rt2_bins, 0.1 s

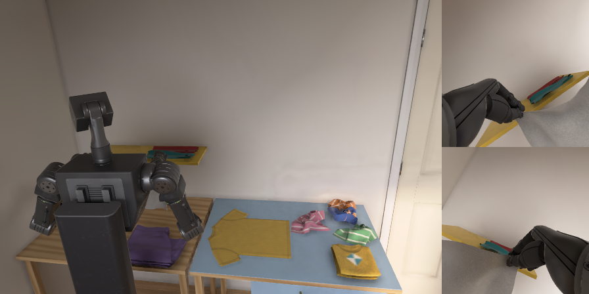R 490 -40 1281, 65 37 -67, 74 -10 66, 0, tips 12 32 106, 16 43 106, 3 44 107, -10 38 102, -23 40 92. L 522 191 1280, 61 -30 -73, -74 10 -66, 0, tips 12 -34 105, 20 -39 104, 4 -39 106, -10 -38 102, -23 -40 92. Base. Camera -941 -517 1906, 93 10 -36, 8 -100 -5

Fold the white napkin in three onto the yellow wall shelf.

0 128 128 128 128 128 128 255 128 128 128 128 128 128 128 128 128 128 128 128 128 128 128 128 128 128 128 128 128 255 128 128 128 128 128 128 128 128 128 128 128 128 128 128 128 127 145 130
